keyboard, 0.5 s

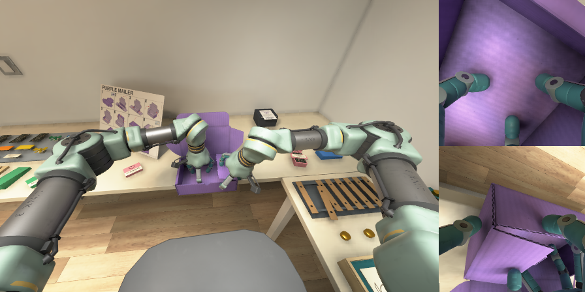R 35 446 353, -30 91 30, -95 -30 -3, 78, tips 0 -45 147, 40 22 147, -43 28 147. L -82 498 400, 0 100 1, -91 -1 42, 57, tips 0 37 146, 31 -17 145, -32 -18 145. Base. Head -7 40. Camera 514, 0 65 76, 100 0 0

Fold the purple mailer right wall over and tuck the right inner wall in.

R> d6 f14 s2 k8 q8 l7 x12 thumb 0 3 0 index 3 -1 0 middle 10 -10 0 L> z8
